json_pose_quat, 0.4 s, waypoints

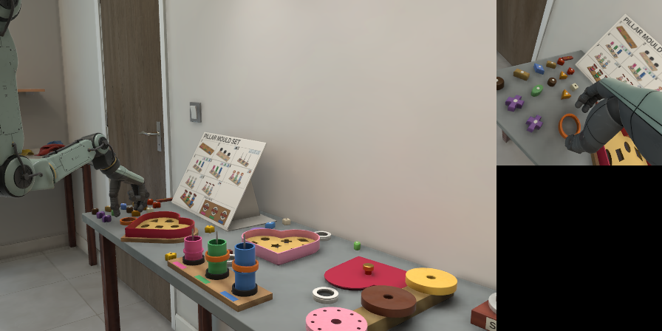R 531 139 849, 0 0 -100, 100 -5 0, 64, tips 19 15 149, 31 97 150, 8 98 150, -13 48 80. Base. Camera -401 -1114 1262, 77 61 -17, 62 -79 -1
{"arm": {"position": [0.531, 0.139, 0.849], "rotation": [0.002, -0.724, -0.690, -0.001], "gripper": 0.064, "thumb": [0.019, 0.015, 0.149], "index": [0.031, 0.097, 0.150], "middle": [0.008, 0.098, 0.150], "ring": [-0.013, 0.048, 0.080]}, "base": [0.000, 0.000, 0.000]}

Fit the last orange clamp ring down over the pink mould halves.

{"arm": {"position": [0.532, 0.137, 0.820], "ring": [-0.013, 0.048, 0.079]}}
